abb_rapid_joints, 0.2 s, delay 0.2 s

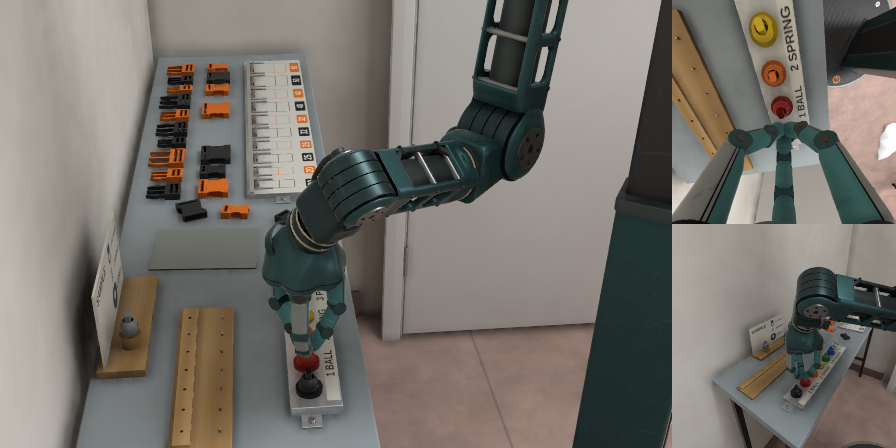R joints -74 2 103 -40 -97 -105, 237 285 66, 0 0 -100, -99 17 0, 0, tips 0 -7 153, 6 4 154, -7 4 153. Torso joints 769. Base. Camera -186 1033 738, 39 -77 -51, -89 -46 0
MoveAbsJ [-73.6,2.1,102.7,-40.0,-97.0,-104.7], vmax, fine, tool0;
g_MoveTo 0.0;
Set_thumb [0.0,-7.3,153.3];
Set_index [6.4,3.7,153.6];
Set_middle [-7.0,4.1,153.1];
Set_torso [769.3];
Set_base [0.0,0.0,0.0];

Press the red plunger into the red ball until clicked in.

MoveAbsJ [-71.3,0.2,104.2,-39.7,-95.3,-106.2], vmax, fine, tool0;
Set_thumb [0.0,-1.8,150.3];
Set_index [0.0,0.5,149.6];
Set_middle [-1.6,0.8,150.0];
Set_base [-0.3,0.0,0.0];
